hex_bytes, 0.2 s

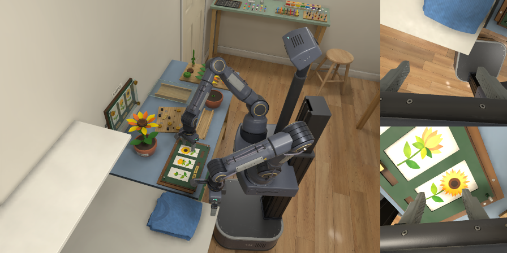R 20 1262 1056, 0 100 0, -73 0 68, 59. L 122 1081 604, 0 100 0, 4 0 100, 110. Base. Camera 1335, 2 72 69, 100 -2 0

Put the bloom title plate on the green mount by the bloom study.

759A288038087FFA39762800800800800800800000800800800
